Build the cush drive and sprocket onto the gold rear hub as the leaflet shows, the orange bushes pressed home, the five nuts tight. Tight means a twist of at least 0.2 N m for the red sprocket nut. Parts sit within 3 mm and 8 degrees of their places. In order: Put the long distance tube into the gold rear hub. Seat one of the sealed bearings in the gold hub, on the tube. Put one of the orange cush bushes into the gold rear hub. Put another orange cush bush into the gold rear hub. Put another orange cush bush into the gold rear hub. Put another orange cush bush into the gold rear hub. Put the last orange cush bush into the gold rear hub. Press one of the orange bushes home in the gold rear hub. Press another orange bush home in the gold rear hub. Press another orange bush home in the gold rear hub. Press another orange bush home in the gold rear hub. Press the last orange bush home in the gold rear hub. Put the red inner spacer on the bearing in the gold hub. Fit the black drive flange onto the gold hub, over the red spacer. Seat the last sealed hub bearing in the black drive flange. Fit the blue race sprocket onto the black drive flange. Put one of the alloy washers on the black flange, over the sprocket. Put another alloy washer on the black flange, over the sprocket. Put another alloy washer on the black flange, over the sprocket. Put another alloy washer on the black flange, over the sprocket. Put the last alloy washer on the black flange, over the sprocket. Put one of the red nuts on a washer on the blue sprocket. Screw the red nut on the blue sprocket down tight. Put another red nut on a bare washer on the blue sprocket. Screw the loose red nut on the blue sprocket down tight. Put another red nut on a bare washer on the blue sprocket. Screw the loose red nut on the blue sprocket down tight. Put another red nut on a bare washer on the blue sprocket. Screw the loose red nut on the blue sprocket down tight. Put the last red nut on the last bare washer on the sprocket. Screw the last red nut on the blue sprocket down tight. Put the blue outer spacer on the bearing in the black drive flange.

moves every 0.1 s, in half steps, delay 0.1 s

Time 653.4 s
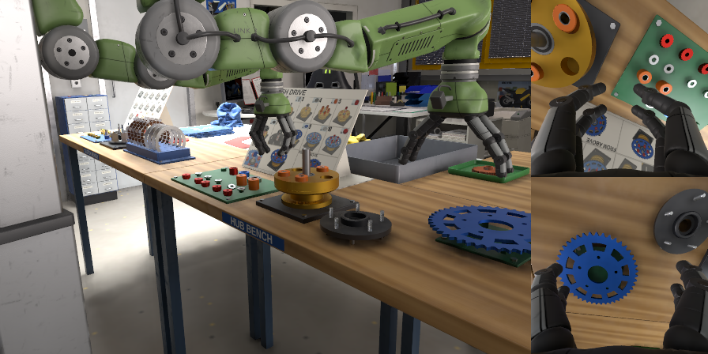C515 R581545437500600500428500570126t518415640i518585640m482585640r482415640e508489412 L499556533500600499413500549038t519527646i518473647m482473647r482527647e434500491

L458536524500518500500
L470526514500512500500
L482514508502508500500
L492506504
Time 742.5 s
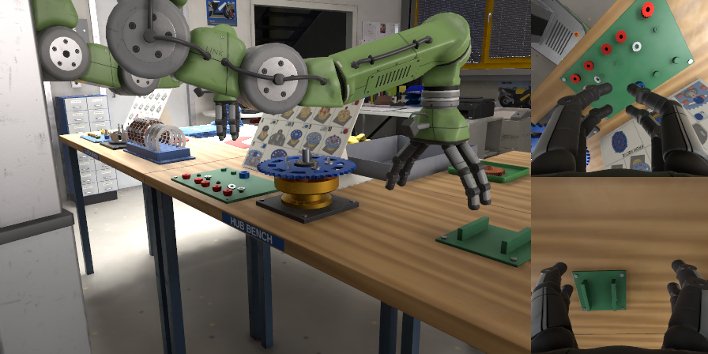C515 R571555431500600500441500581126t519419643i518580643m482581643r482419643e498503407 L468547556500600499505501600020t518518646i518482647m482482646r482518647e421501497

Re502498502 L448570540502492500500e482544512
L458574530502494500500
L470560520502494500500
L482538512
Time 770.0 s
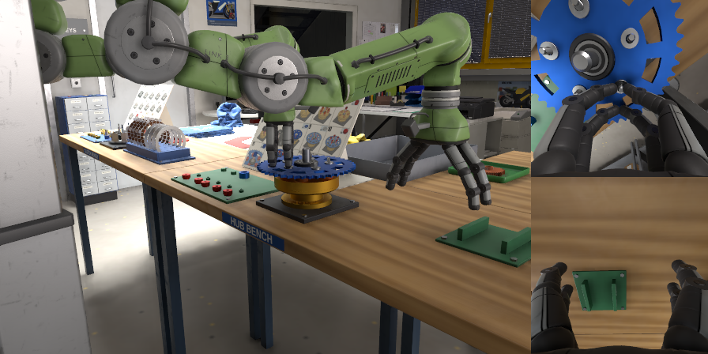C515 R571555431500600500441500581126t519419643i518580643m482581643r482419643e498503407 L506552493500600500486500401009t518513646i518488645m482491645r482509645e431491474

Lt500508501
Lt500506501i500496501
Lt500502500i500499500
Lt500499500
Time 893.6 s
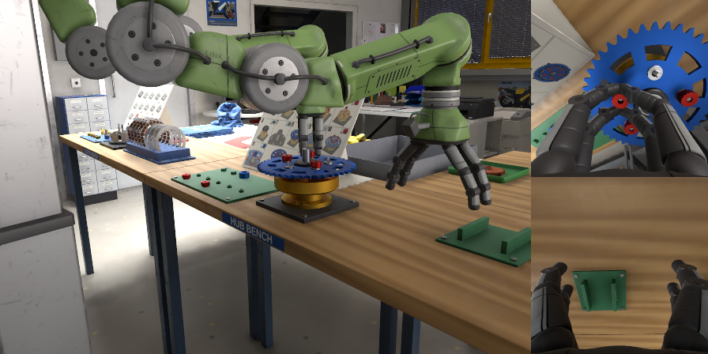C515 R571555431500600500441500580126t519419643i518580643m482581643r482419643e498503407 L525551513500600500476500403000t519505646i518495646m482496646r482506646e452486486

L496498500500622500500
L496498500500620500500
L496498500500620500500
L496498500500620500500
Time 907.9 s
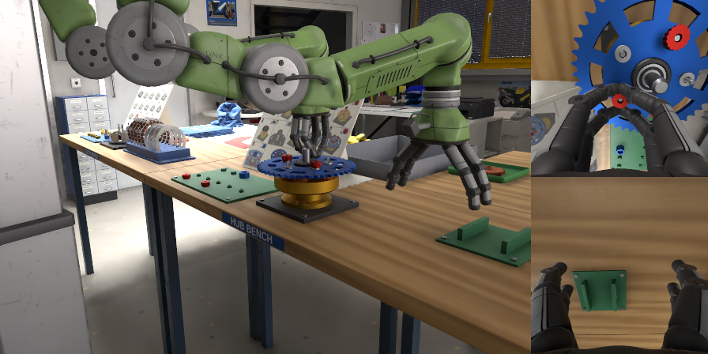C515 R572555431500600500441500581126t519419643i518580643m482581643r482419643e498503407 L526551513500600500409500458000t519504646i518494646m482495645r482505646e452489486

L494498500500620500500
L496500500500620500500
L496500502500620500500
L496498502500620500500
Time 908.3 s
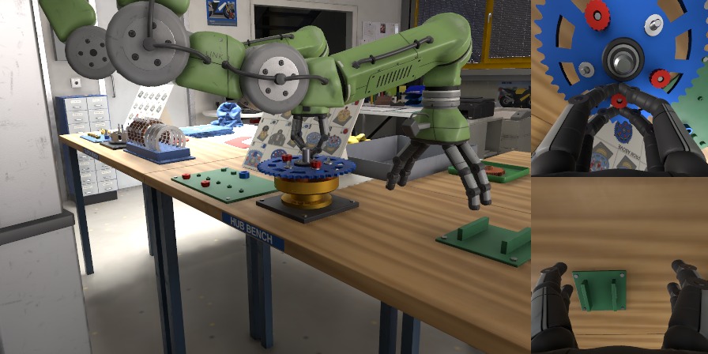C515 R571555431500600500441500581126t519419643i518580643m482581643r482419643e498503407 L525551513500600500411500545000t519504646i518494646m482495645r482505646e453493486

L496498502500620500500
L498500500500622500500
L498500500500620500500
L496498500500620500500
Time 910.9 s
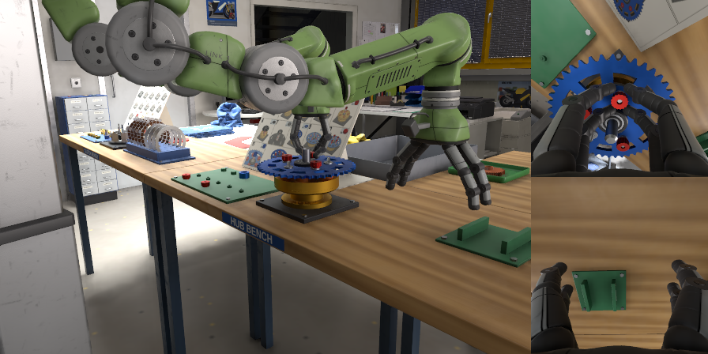C515 R571555431500600500441500580126t519419643i518580643m482581643r482419643e498503407 L525551513499600500599500514010t519513647i518487647m482487647r482513647e454500487

L496496498500380500500
L498498500502380500500
L498498500502380500500
L496500500500378500500
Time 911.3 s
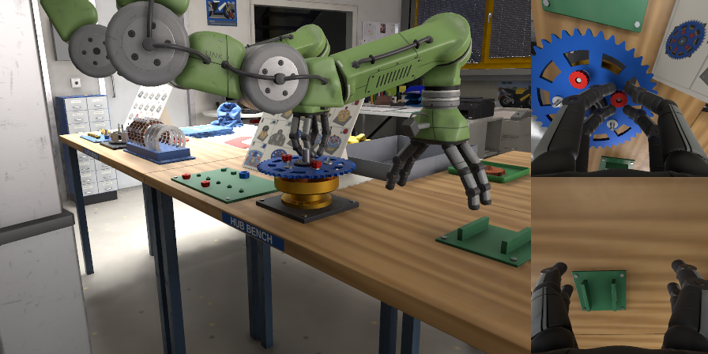C515 R571555431500600500441500580126t519419643i518580643m482581643r482419643e498503407 L525551513499600500551500586010t519513647i518487647m482487647r482513647e453496487

L496498500500380500500
L498498500500380500500
L498498500500380498500e500488502
L496498500500380498500
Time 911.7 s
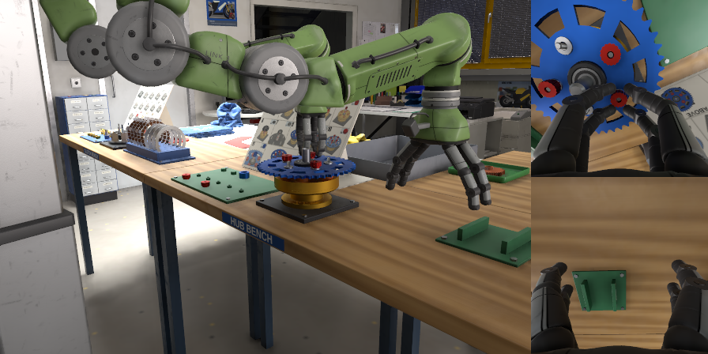C515 R571555431500600500441500580126t519419643i518580643m482581643r482419643e498503407 L525551513499600500464500593010t519513647i518487647m482487647r482513647e453493487

L496498500500380500500
L496500500500380500500
L498498500500380500500
L496498500500380500500
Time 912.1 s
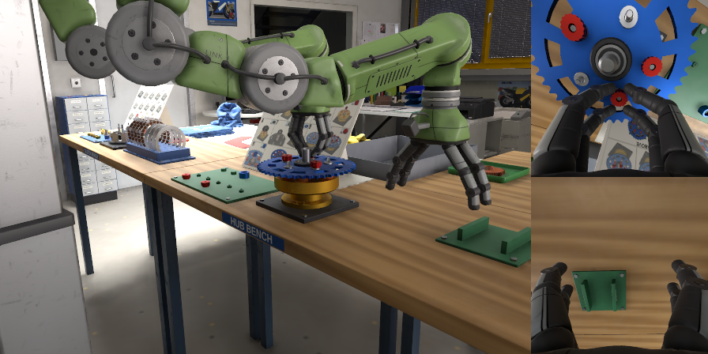C515 R571555431500600500441500580126t519419643i518580643m482581643r482419643e498503407 L525551513500600500405500530010t519513647i518487647m482487647r482513647e453489487

L496498500500380500500
L496498500500380500500
L498498498500380498500
L498498498500380498500
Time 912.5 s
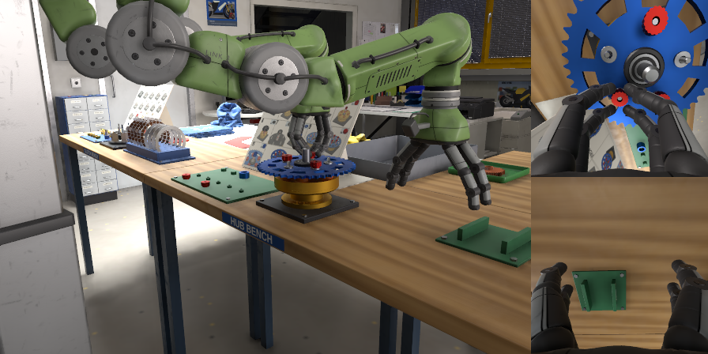C515 R571555431500600500441500580126t519419643i518580643m482581643r482419643e498503407 L525551513500600500417500444010t519513647i518487647m482487647r482513647e452484487

L496498500500382500500
L496498500500382500500
L496498500500380500500
L498498500500380500500
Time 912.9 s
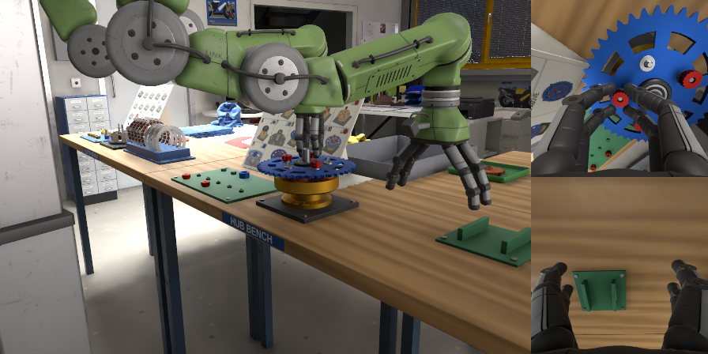C515 R571555431500600500441500580126t519419643i518580643m482581643r482419643e498503407 L525551513500600500491500400010t519513647i518487647m482487647r482513647e452480487

L498498500500380500500t500496500i500503500m500503500r500496500
L496502498500380500500t500494500i500505500m500505500r500494500
L496504498500388500500i500506500m500505500
L496502500502430500500t500494500i500506500m500505500r500494500
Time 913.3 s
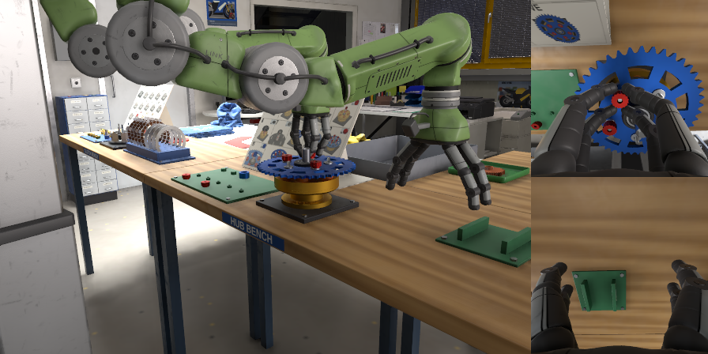C515 R571555431500600500441500580126t519419643i518580643m482581643r482419643e498503407 L525551513500600500571500429001t519508647i518491647m482491647r482509647e453480487

L496500500502474500500t500498499i500502499m500502499r500498499
Lt500492496i500510495m500511495r500489495
Lt500489494i500515492m500516492r500484492
L498498502500508500500t500491497i500512495m500512495r500487495
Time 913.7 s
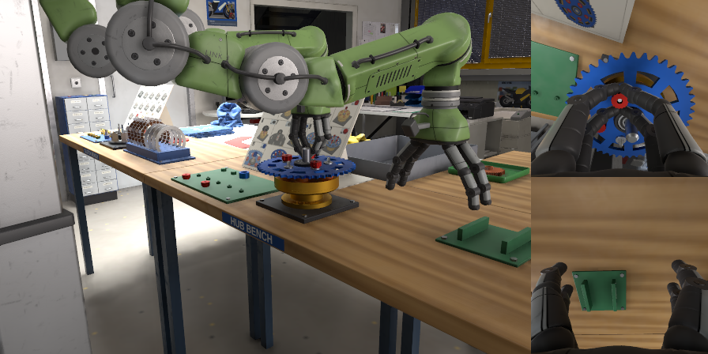C515 R571555431500600500441500581126t519419643i518580643m482581643r482419643e498503407 L525551513500600501579501438000t519505646i518494646m482494646r482506646e453481486

L498498502500550500500t500490496i500514494m500514494r500485493
L496498502500596498500t500489495i500516493m500516493r500483492
L496498502500616498500t500488494i500519491m500518491r500481490
L498498500500620500500t500486492i500521488m500520489r500478488
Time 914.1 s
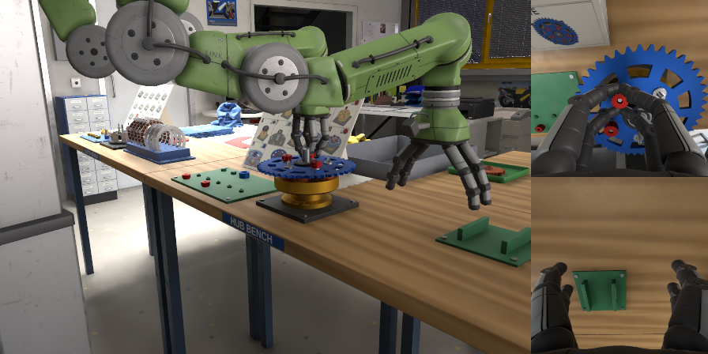C515 R571555431500600500441500580126t519419643i518580643m482581643r482419643e498503407 L525551513501600500531500405000t519504646i518494646m482495646r482506647e452483486

L498498500500620500500t499484491i500523487m500522487r500476486
L498498500500620500500i500524486m500523487r500475486
L496498500500622500500
L496498500500620500500
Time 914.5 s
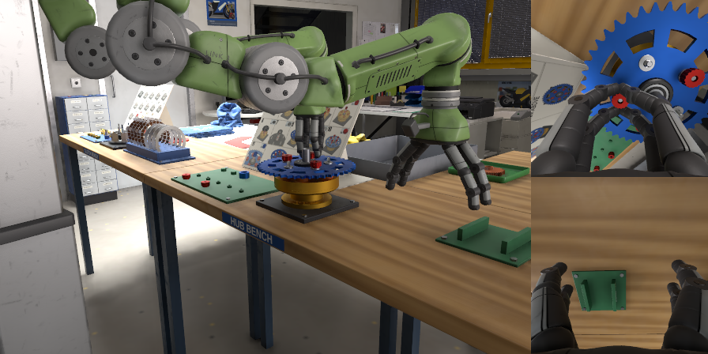C515 R571555431500600500441500580126t519419643i518580643m482581643r482419643e498503407 L525551513501600500445500416000t519504646i518494646m482496646r482506646e452487486

L496498500500620500500t500484491
L496498500500620500500
L496500500500620500500
L496498500500620500500
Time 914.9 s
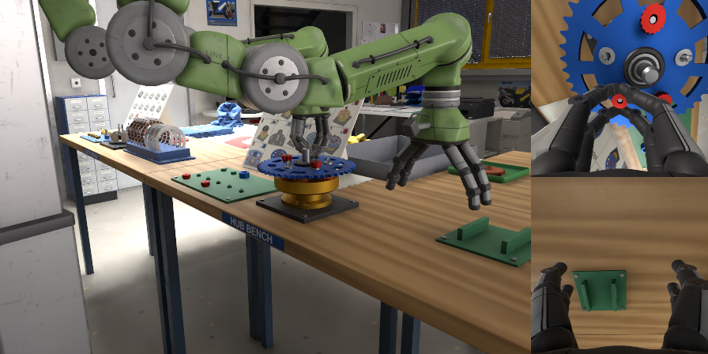C515 R571555431500600500441500581126t519419643i518580643m482581643r482419643e498503407 L525551513500600500400500490000t519504646i518494646m482496646r482506646e452490486

L496498500500620500500
L496498502500620500500
L496498502500620500500
L496498502500622500500
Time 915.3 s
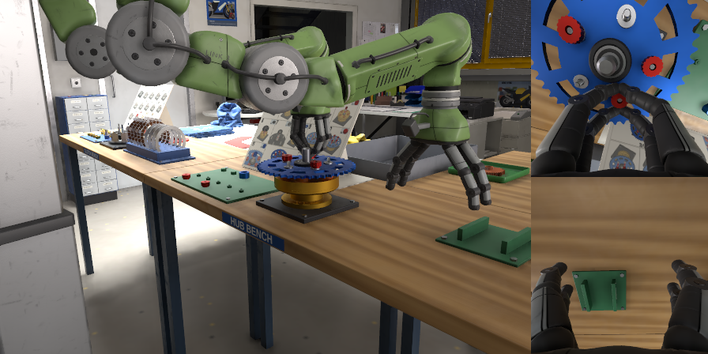C515 R571555431500600500441500581126t519419643i518580643m482581643r482419643e498503407 L525551513500600499430500572000t519504646i518494646m482495646r482506646e453493487

L496500502500620500500
L496500502500620500500
L496498500500620500500
L496498500500622500500
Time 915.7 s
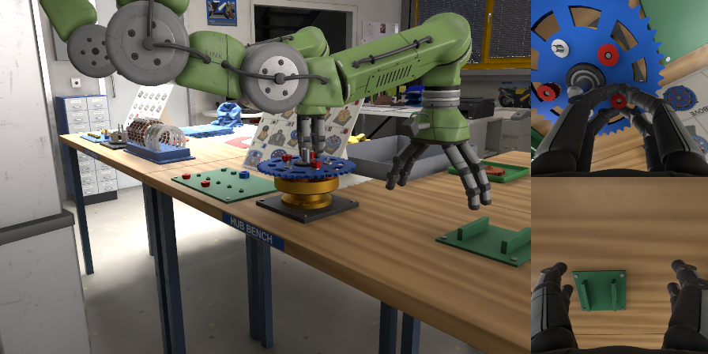C515 R571555431500600500441500580126t519419643i518580643m482581643r482419643e498503407 L525552513499600500513501599000t519504646i518494646m482496646r482506646e453496487

L496498500502620500500
L496500500500620500500
L496500500500620500500
L496498500500620500500
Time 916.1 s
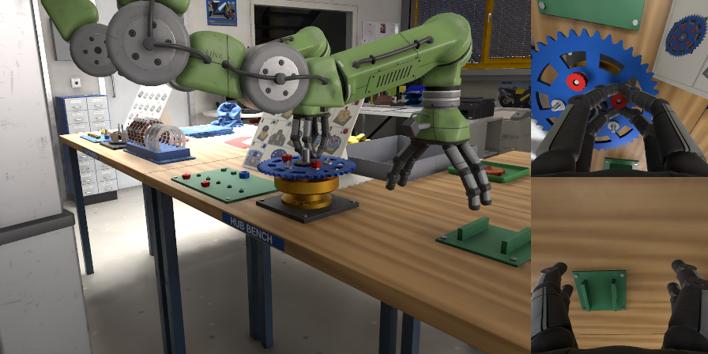C515 R571555431500600500441500581126t519419643i518580643m482581643r482419643e498503407 L526552513499600500585500552000t519504646i518494646m482496646r482506646e454499487

L494498500500620500500
L496500500500612498500i500524487m500522487r500476486
L496498502500570498500t499490494i500517491m500515491r500483490
L496498502500526500500t499501498i500504497m500502497r500496497
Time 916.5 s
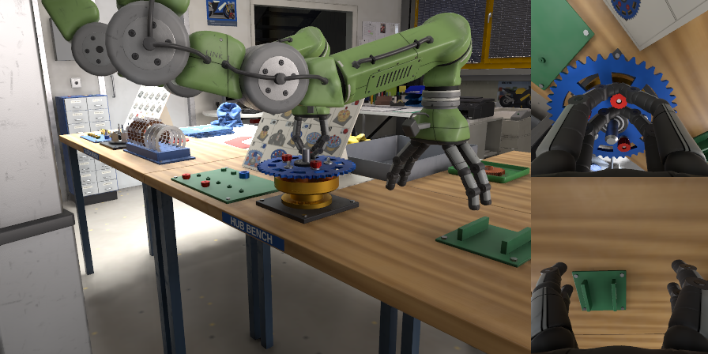C515 R571555431500600500441500580126t519419643i518580643m482581643r482419643e498503407 L525552513500600500598500480000t519504646i518494646m482496646r482506646e453502487

Lt500508500i500494500m500493500r500506500
Lt500508501i500493501m500492502r500507501e506530502
Lm500493502r500506501
Lm500494502
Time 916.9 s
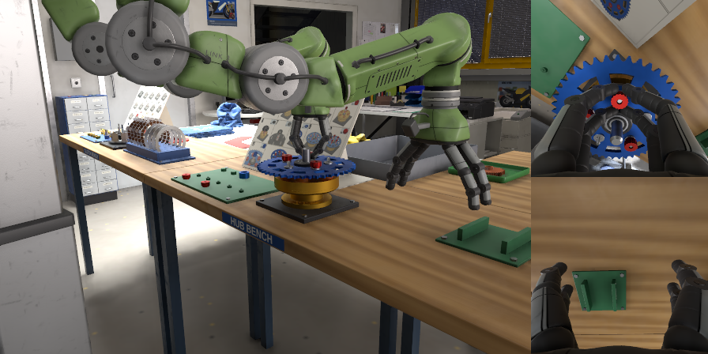C515 R571555431500600500441500580126t519419643i518580643m482581643r482419643e498503407 L525552513500600501597500478008t519512646i518489646m482489647r482512647e453502487

Lm500498500
hold
hold
hold
L496494498500454500500
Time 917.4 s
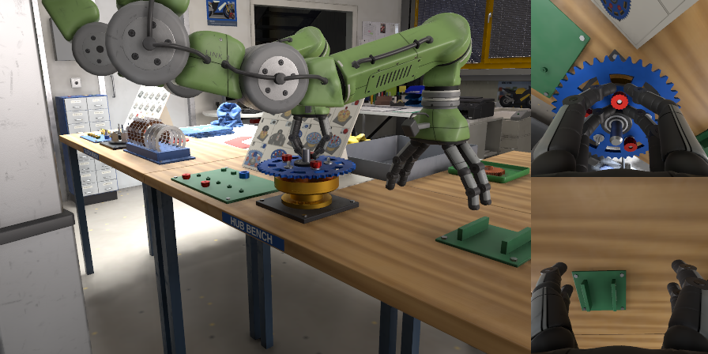C515 R571555431500600500441500580126t519419643i518580643m482581643r482419643e498503407 L525552513500600501598500478010t519513647i518487647m482487647r482513647e454502487

L496492500500410500500
L496492500500392500500
L496496500500392500500
L498498500500392500500
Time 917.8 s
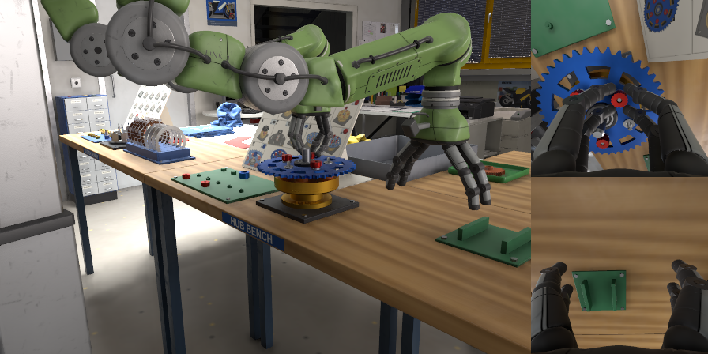C515 R571555431500600500441500580126t519419643i518580643m482581643r482419643e498503407 L525551513499600500587500549010t519513647i518487647m482487647r482513647e453498487

L498498500500392500500
L498498500500392500500
L496498500500390500500
L496498498500392500500
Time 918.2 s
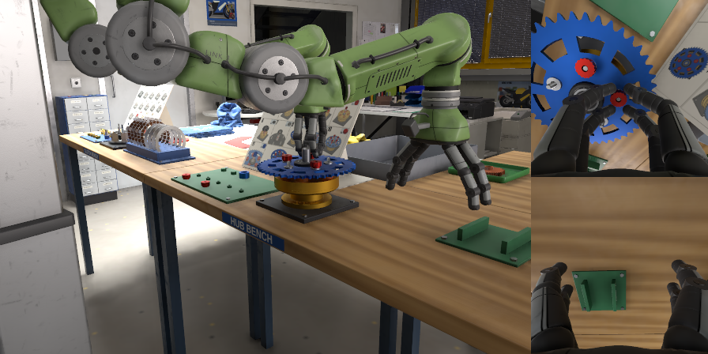C515 R571555431500600500441500580126t519419643i518580643m482581643r482419643e498503407 L525550513499600500524501597010t519513647i518487647m482487647r482513647e453495487

L496500500502392500500t500497500i500503500m500503500r500496500
L498502500500392500500t500495500i500505500m500505500r500494500e500492500
L496506500500398500500t500495500i500506500
L496504500500436500500t500495500i500506500m500505500r500494500
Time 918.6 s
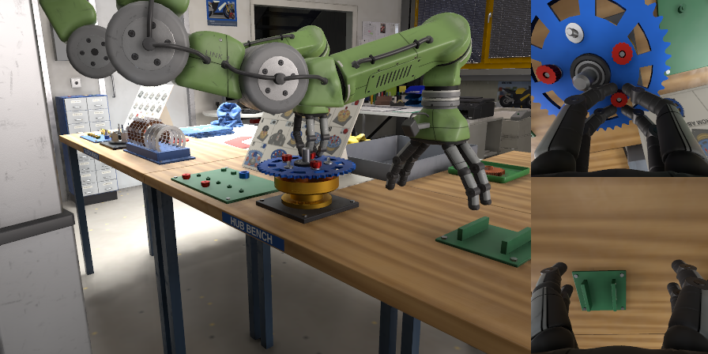C515 R571555431500600500441500580126t519419643i518580643m482581643r482419643e498503407 L525551513499600500448500585002t519509647i518491647m482491647r482509647e453492487

Lt500495500i500505500m500505500r500495500
Lt500496498i500506497m500506497r500494497
Lt500491496i500514494m500513494r500486494
Lt500486493i500520489m500519490r500480489
Lt500487494i500520490r500481490
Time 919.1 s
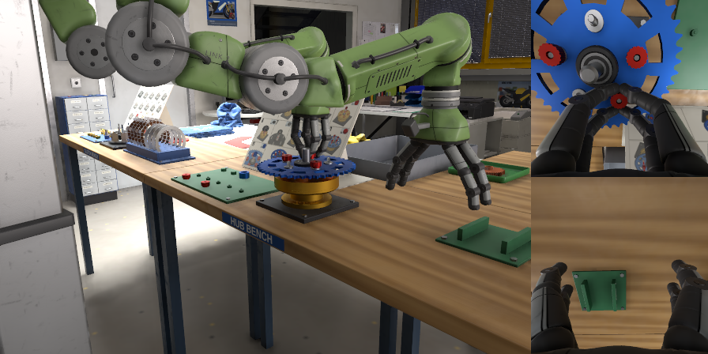C515 R571555431500600500441500580126t519419643i518580643m482581643r482419643e498503407 L525552513499600499440500580000t519505646i518494647m482494646r482505647e453492487

hold
hold
L498498500500544500500t500485493i500523488m500522489r500478488
L498498500500590500500t500477486i500535477m500533478r500466477
L496498500500606498500t500471481i500542468m500540470r500459468
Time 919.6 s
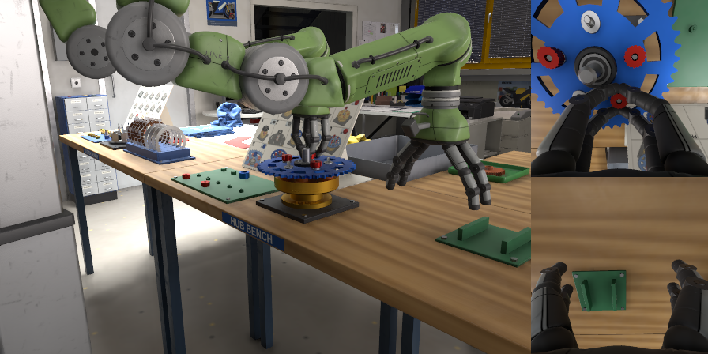C515 R571555431500600500441500580126t519419643i518580643m482581643r482419643e498503407 L525552513499600500459500591000t519503646i518495646m482495646r482504646e453493487

L496498500500608498500t499470477i500544462m500542464r500457463
L496498500500608500500t499467474i500547456m500545459r500454457
L496498500500608500500t499466472i500549453m500546456r500453454
L496498500500610500500
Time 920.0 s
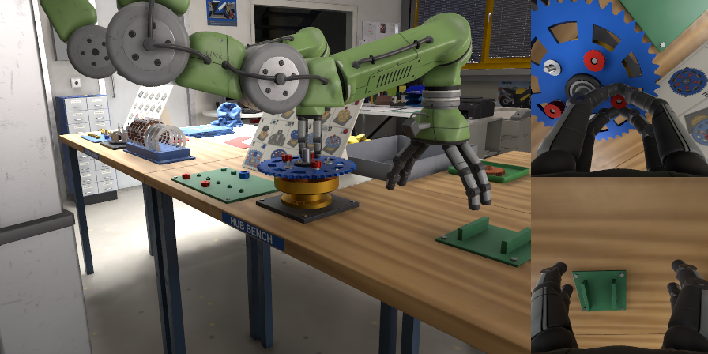C515 R571555431500600500441500581126t519419643i518580643m482581643r482419643e498503407 L525552513499600500537500593000t519502645i518495646m482497645r482504646e453496487

L496496500500610500500t499471478i500545461m500542464r500456462
L496498500500608500500t499474482i500542467m500538470r500460468
L496498500500608498500t499471479i500546461m500542465r500456463
L496498500500608498500t499476484i500541469m500537473r500461470
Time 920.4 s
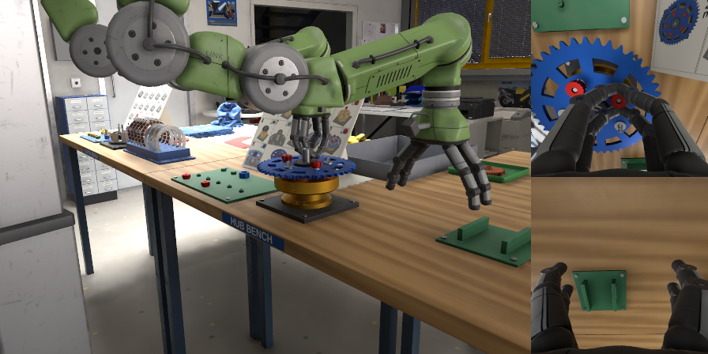C515 R571555431500600500441500581126t519419643i518580643m482581643r482419643e498503407 L525552513499600500593500537000t519502645i518493647m482496645r482505646e453499487

L496498502500602500500t499473480i500545463m500539468r500458465
L496498502500564500500t499472478i500548457m500542463r500454458
L496498502500524500500t499470475i500551450m500545457r500451452
hold
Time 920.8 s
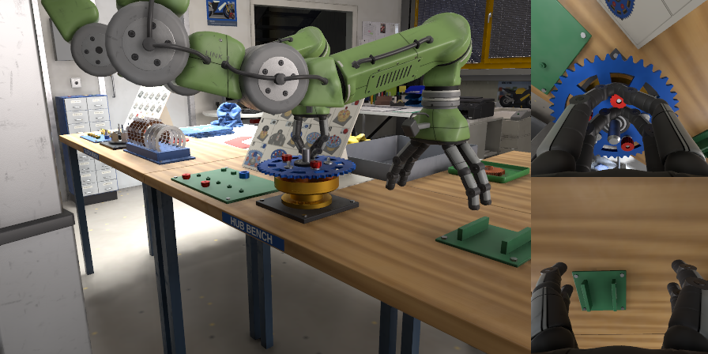C515 R571555431500600500441500581126t519419643i518580643m482581643r482419643e498503407 L525552513500600500598500479000t519499643i518493648m482498644r482505647e453501487

hold
Lt500474481i500549456m500542463r500453458
Lt500489493i500532478m500525483r500470479
Lt500508503i500506495m500500499r500496496
Lt499515504i500495498m500489502r500507499
hold
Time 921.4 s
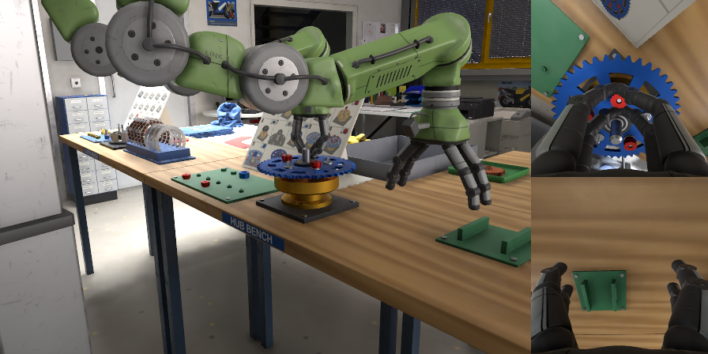C515 R571555431500600500441500580126t519419643i518580643m482581643r482419643e498503407 L525552513500600500598500478000t519505644i518491647m482496644r482508646e453501487

hold
Lt500503501m500495501
Lm500498501
L496490498500496500500
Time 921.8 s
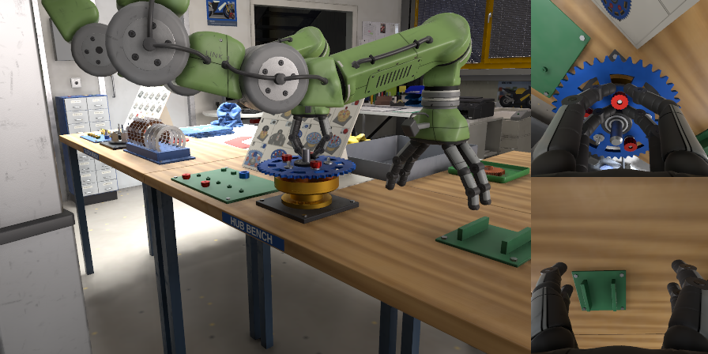C515 R571555431500600500441500580126t519419643i518580643m482581643r482419643e498503407 L525552513500600500598500478010t518513646i518487646m482487647r482513646e453501487

L496474498500488500500
L498464500500468500500t500506500i500494500m500494499r500506500
L498468502500440500500t500510500i500490500m500491499r500510500
L498480504500416500500
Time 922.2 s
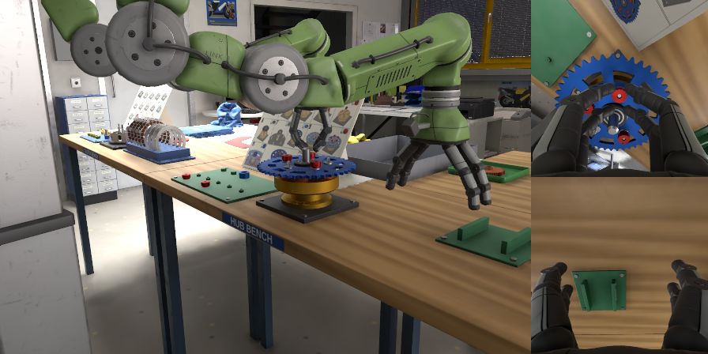C515 R571555431500600500441500581126t519419643i518580643m482581643r482419643e498503407 L525546513500600500600500503020t518518647i518483646m482482646r482517646e454497487

L496492504500404500500
L496496506500398500500
L498498506500396500500
L498498504500394500500
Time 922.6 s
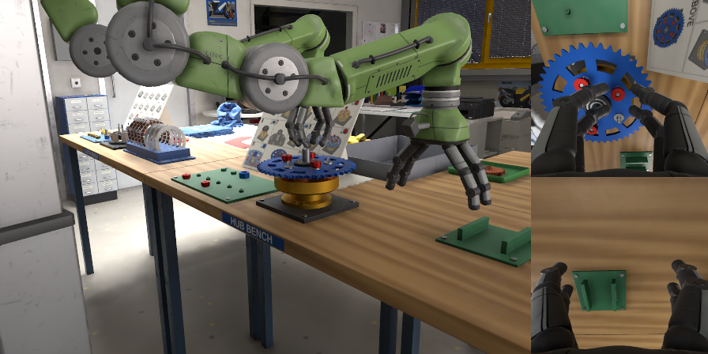C515 R571555431500600500441500580126t519419643i518580643m482581643r482419643e498503407 L525545515499600500571500570030t518523646i518477646m482477646r482523646e454493488

L498498504500396500500
L498500504500396500500
L498500504502396500500
L496498504502394500500
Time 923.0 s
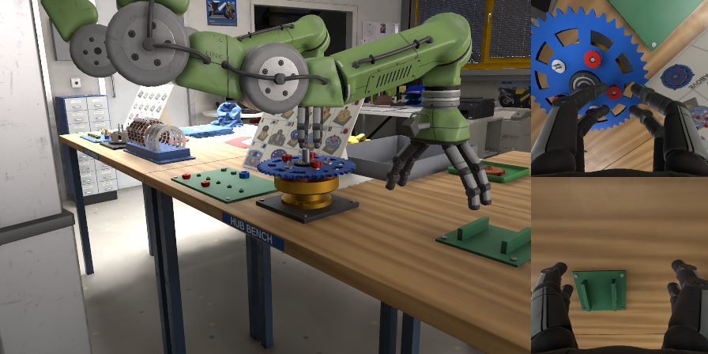C515 R571555431500600500441500580126t519419643i518580643m482581643r482419643e498503407 L526545516499600500501500600030t518523646i518477646m482477646r482523646e454489488

L498498504500396500500
L498498506500396500500
L498498506500396498500
L496500504500400498500
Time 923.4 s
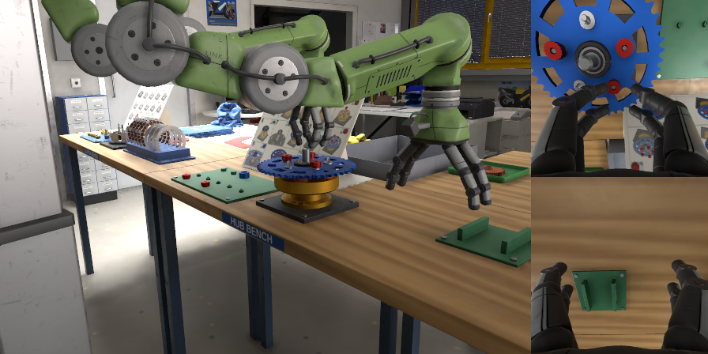C515 R571555431500600500441500580126t519419643i518580643m482581643r482419643e498503407 L526545517500600500430500572030t518523646i518477646m482477646r482523646e454484488

L496502504500406500500
L498506502500422500500
L496512502500448500500
L498510500500472500500
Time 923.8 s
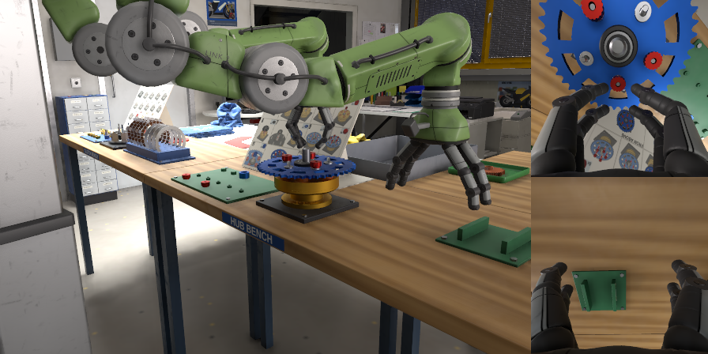C515 R571555431500600500441500580126t519419643i518580643m482581643r482419643e498503407 L526547517500600500403500523030t518523646i518477646m482477646r482523646e454482489

Le500538502
L496498500500498498500
hold
L496498500
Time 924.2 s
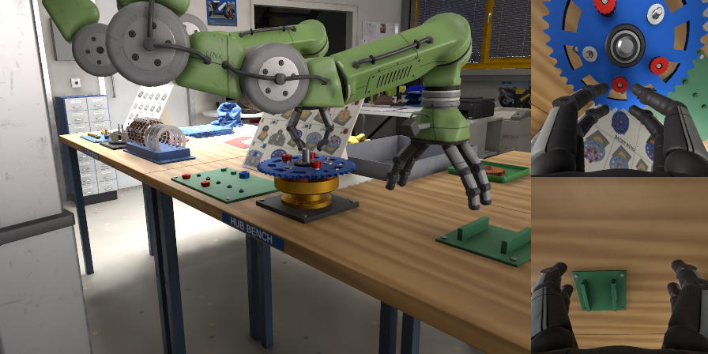C515 R571555431500600500441500580126t519419643i518580643m482581643r482419643e498503407 L526547517500600500402500518030t518523646i518477646m482477646r482523646e454483489

hold
hold
L498510500
L496520500t500498500i500502500m500502500r500498500
L496514498t500495500i500504500m500504500r500496500
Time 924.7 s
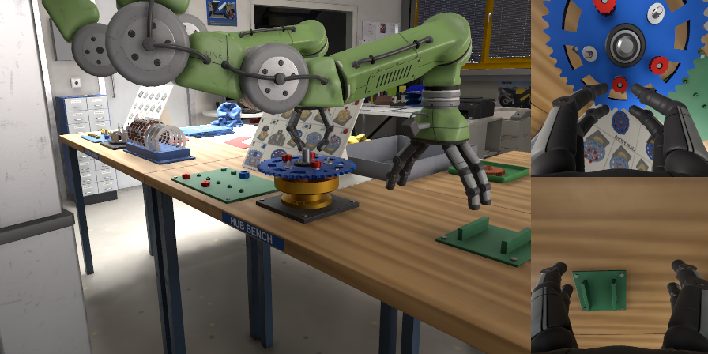C515 R571555431500600500441500580126t519419643i518580643m482581643r482419643e498503407 L526549517500600500402500518030t518523646i518477646m482477646r482523646e454484489

Lr500496500
Lt500495500i500504500m500504500r500496500
Lt500501500i500504500m500504500r500496500
Lt500501500i500499500m500504500r500496500
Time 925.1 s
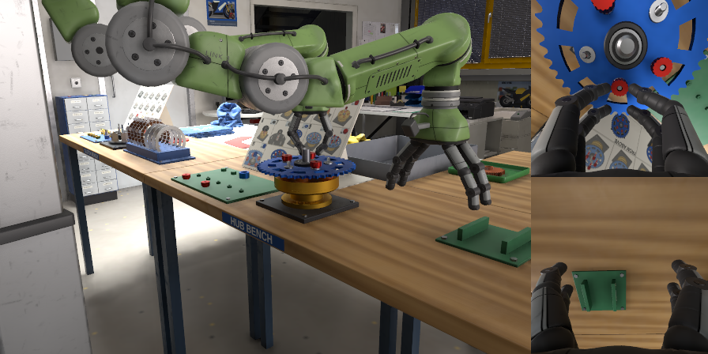C515 R571555431500600500441500580126t519419643i518580643m482581643r482419643e498503407 L526550517500600500402500518023t518519647i518480647m482481646r482519646e454484489

Lm500504500r500496500
L496500500i500499500m500504500r500496500
Lm500504500r500496500
Lm500504500r500496500
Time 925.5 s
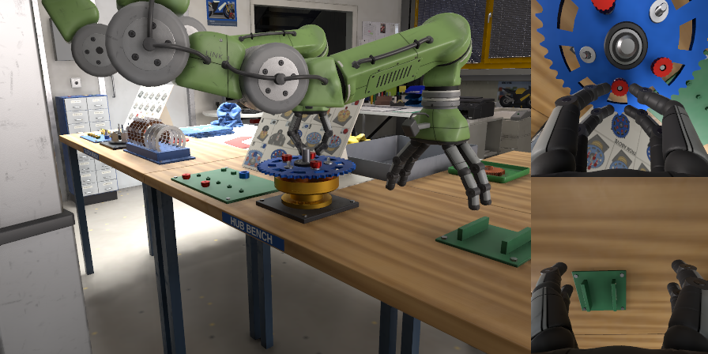C515 R571555431500600500441500580126t519419643i518580643m482581643r482419643e498503407 L526550517500600499402500518025t518520647i518480647m482486646r482514646e454485489

Lm500504500r500496500e506506504
Lm500504500r500496500
L498498500m500504500r500495500
Lm500504500r500495500
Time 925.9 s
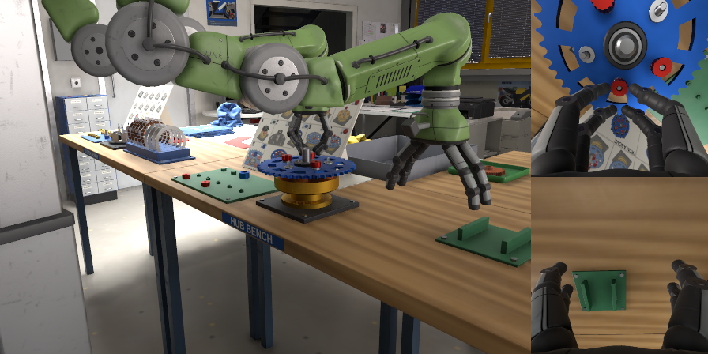C515 R571555431500600500441500580126t519419643i518580643m482581643r482419643e498503407 L526550517500600500402500518025t518520647i518479647m482490646r482510646e454485489

Lm500504500r500495500
Lt500498500i500502500m500501500r500499500
Lt500483493i500524490m500521488r500479487
Lt500468484i500543475m500539471r500461470
